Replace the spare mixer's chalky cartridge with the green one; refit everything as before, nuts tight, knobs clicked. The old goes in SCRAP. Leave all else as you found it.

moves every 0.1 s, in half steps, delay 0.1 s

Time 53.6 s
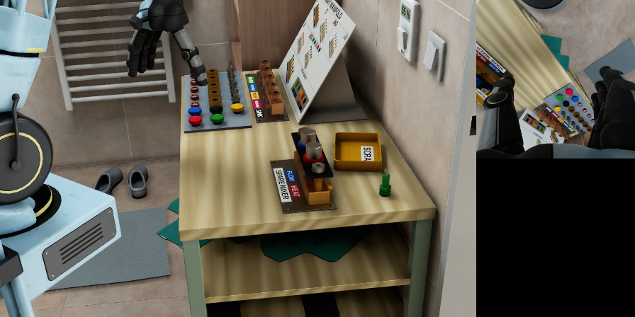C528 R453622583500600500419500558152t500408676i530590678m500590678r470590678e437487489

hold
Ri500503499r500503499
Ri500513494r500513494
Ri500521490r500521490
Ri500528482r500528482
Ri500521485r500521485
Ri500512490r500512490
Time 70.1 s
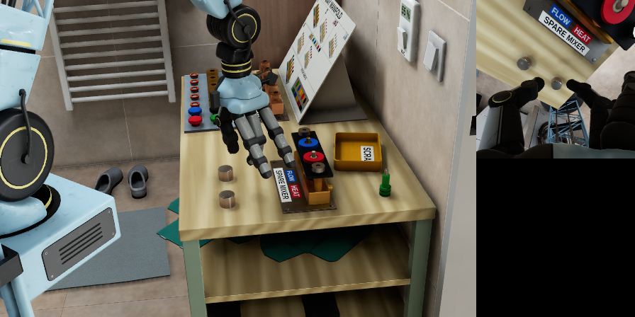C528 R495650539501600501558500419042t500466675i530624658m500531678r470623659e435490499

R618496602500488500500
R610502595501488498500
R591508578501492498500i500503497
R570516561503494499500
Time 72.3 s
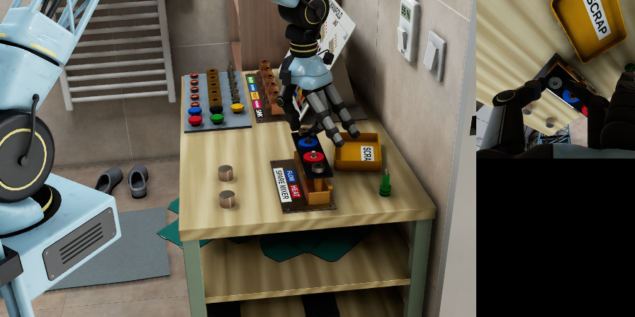C528 R529654567500600501568501427027t500473675i530620661m500523677r470624657e454510518

R500498500500496500500t500502499m500495498
R500500500498482499500t500507497i500500499m500488495r500497502
R500500500498466499500t500511495i500496503m500481492r500493506
R502500501500442500500i500493505r500491507
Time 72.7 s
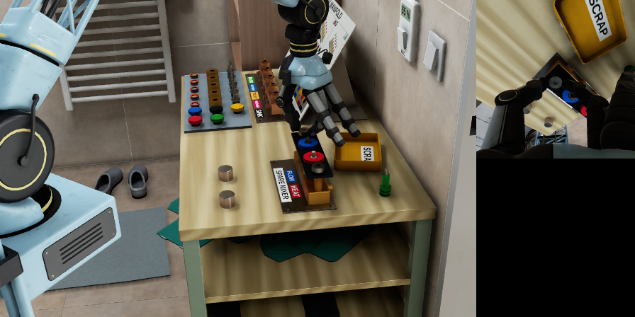C528 R529654567500600500572500431023t500475676i530620661m500522678r470622659e455510517

R502498501502422501500t500512496i500494504m500480493r500492506
R501498503500412500500i500497502r500494505
R499498502500416500500t500513496i500499500r500493505
R499498502500446500500
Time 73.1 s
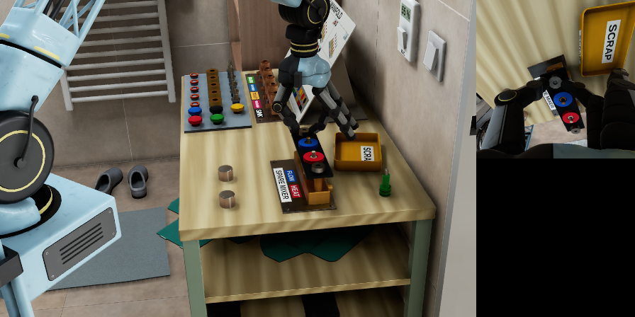C528 R529654567500600500597500475021t500476675i530607671m500520677r470612667e459510513

Rt500512496m500480492r500497502
hold
R499500502
hold
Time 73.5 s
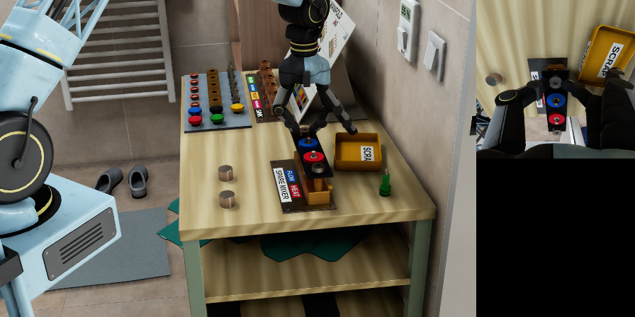C528 R529654567500600500600500499021t500477675i530602674m500520677r470606672e461509510

hold
Rt500506498i500503498m500490497r500501499
Rt500499500i500501500m500499500r500501500
Rm500501500
R499500502500498500500t500499500r500502499
R500500500500492500500t500499500m500500499e508498490
R501500498500484500500m500501500
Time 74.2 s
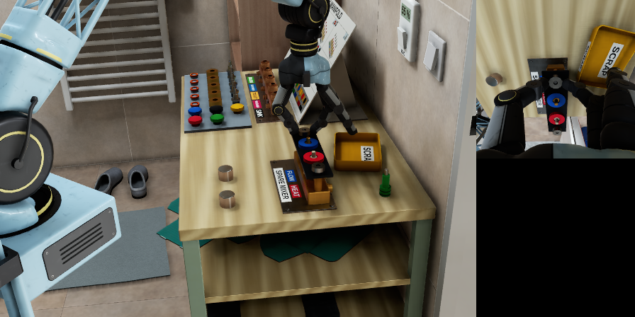C528 R529654567500600500600500499025t500475675i530602674m500523678r470606672e461509511

R502498486t500497500i500504498m500502500r500503498
R500498474t500497500m500503500
R492498471t500498500i500506496m500502500r500505496
R487500479i500511492r500510493
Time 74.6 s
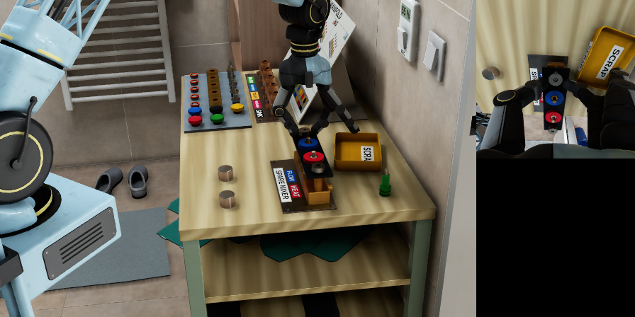C528 R529654565500600500600500506028t500473675i530606672m500525678r470608670e463508508

R485502511i500510493r500510492
R484504543i500515488r500512491
R471502560500498500500m500501500r500508493
R463498558
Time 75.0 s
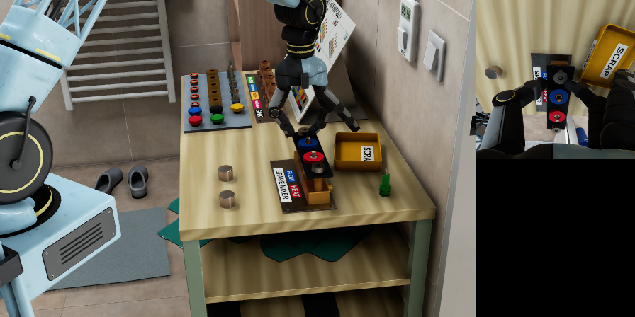C528 R527654566500600500600500506034t500472675i530613667m500529678r470618662e461508508

R501496535i500509492m500492499
R552500504i500508494m500491498
R562506469m500497499r500501499
R536506448r500501499
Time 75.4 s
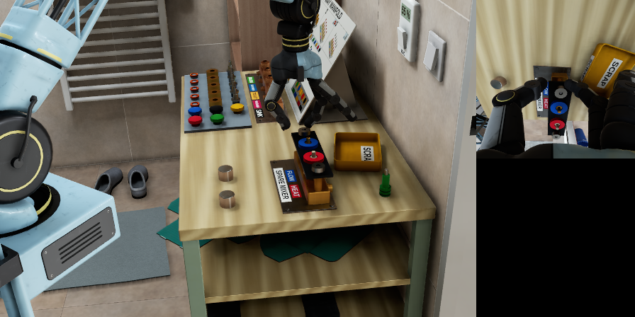C528 R527654573500600500600500507031t500472675i530619662m500526678r470623658e462511512

R527498440i500503497m500501500
R538496440t500503500
R500498463
R448500496t500507499
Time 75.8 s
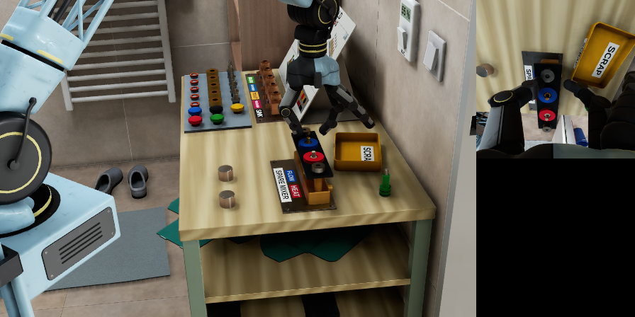C528 R535654562499600500600501507035t500467676i530624658m500525677r470624657e466510507

R438502531
R464504550t500501500
R474502558
R464498557t500499500m500497500
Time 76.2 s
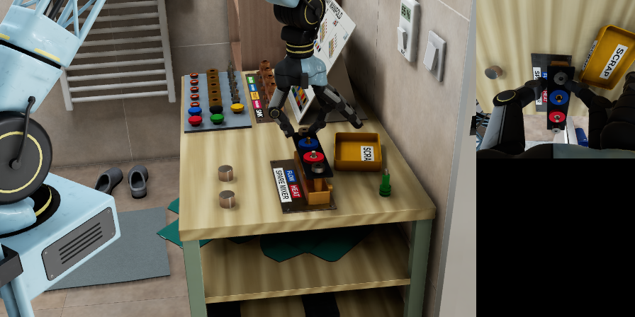C528 R527654566500600500600500507033t500473676i530624657m500529678r470624657e461508508

R501496535m500492499
R552500504m500491499
R562504469m500497500
R536504448m500501500
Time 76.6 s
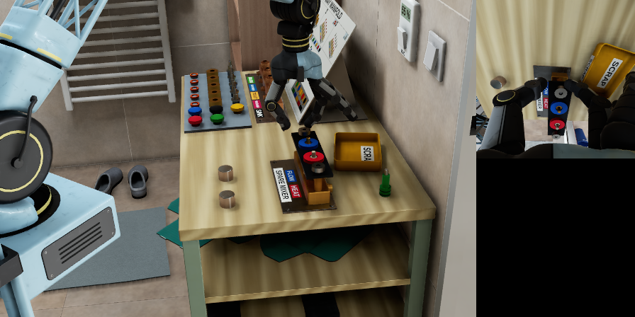C528 R528654573500600500600500507031t500472676i530624657m500526678r470624657e462511512

R527498440m500501500
R538498440m500501500
R500498463t500506499
R448498496t500507499
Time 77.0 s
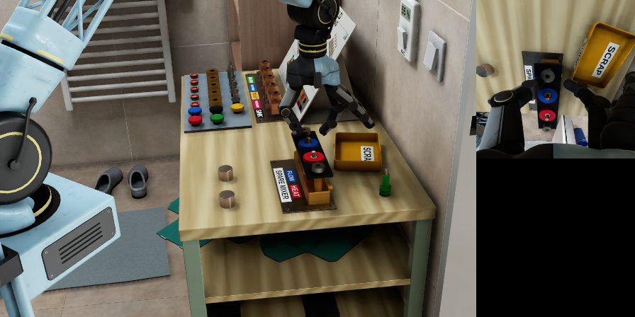C528 R534654562499600500600501507036t500467677i530624657m500526678r470624657e465510507

R438500531
R466504551t500501500
R474504558t500499500
R464500557
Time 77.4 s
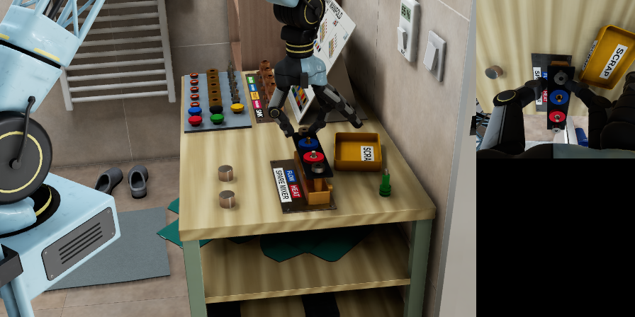C528 R527654566500600500600500506033t500473676i530624657m500529679r470624657e461508509

R501496535m500493498
R552498504m500491498
R562504469m500497499
R535504447m500500501
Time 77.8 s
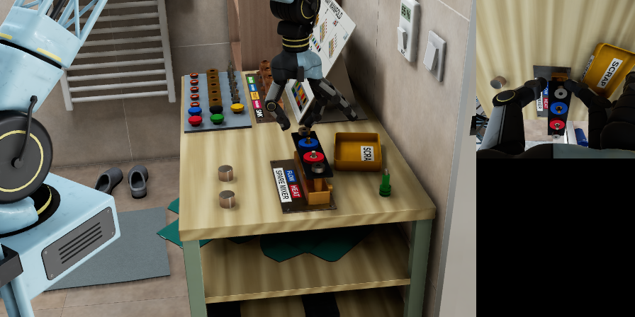C528 R528654573500600500600500507031t500472676i530624657m500526678r470624657e461511513

R529500440
R539498440m500501500
R500498463t500506499
R448498496t500508499
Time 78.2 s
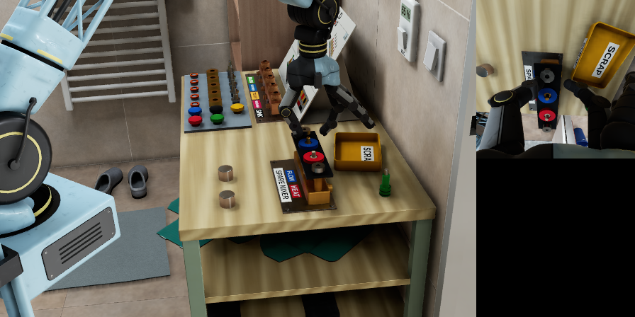C528 R535654562499600500600501507037t500466677i530624657m500526678r470624657e465510507

R438500531t500505499
R466504551t500501499
R474502558t500499500
R464498557
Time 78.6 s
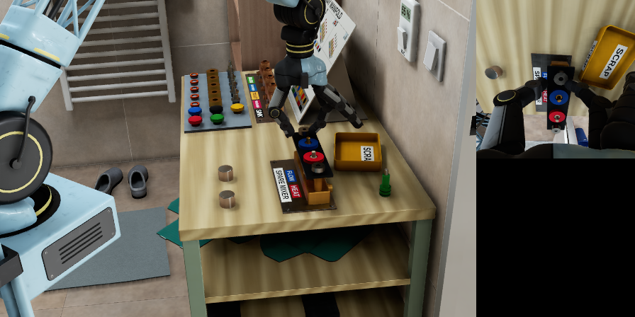C528 R527654566500600500600500506033t500473676i530624657m500529678r470624657e461508509

R501496535m500493499e509514510
R552500504m500491498
R562504469m500497500
R534504449
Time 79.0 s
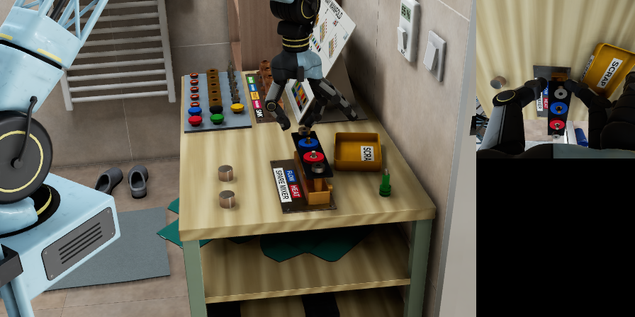C528 R528654573500600500600500507031t500472676i530624657m500526678r470624657e462511512

R526498441m500501501
R538498440m500501500
R500498463t500506499
R447498491t500508498
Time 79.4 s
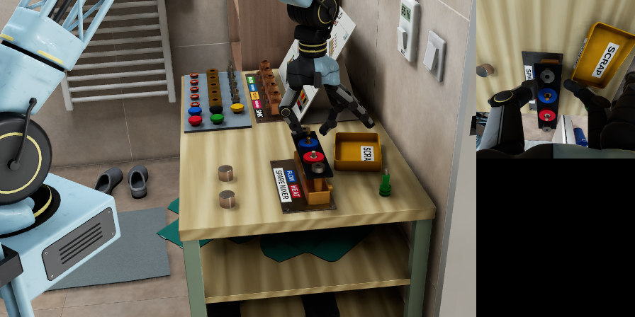C528 R535654562500600500600500507036t500466677i530624657m500526678r470624657e466510507

R442498504
Rt500501500
hold
hold
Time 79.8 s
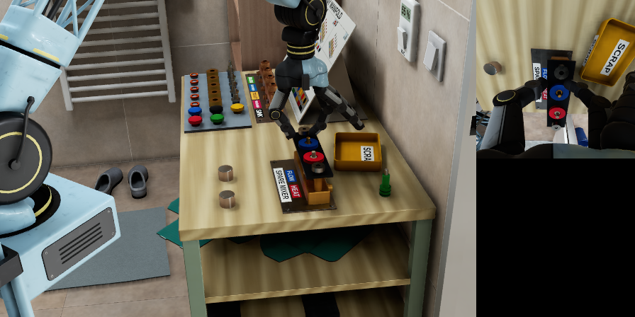C528 R527654561500600500600500507030t500473675i530624657m500526678r470624657e461506506

Rt500499500
hold
R497502514
R493502538
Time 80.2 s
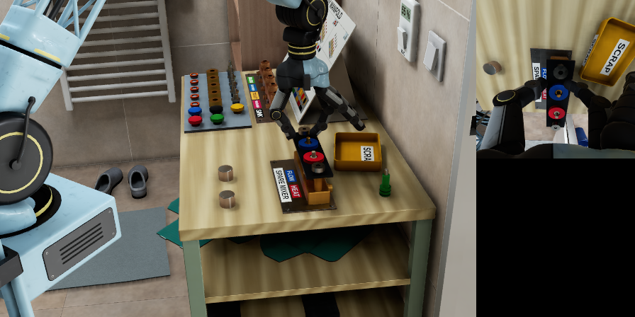C528 R527654561500600500600500507031t500472676i530624657m500526678r470624657e462506506

R481502557
R464498561
R479498546m500494499
R531498519m500490498
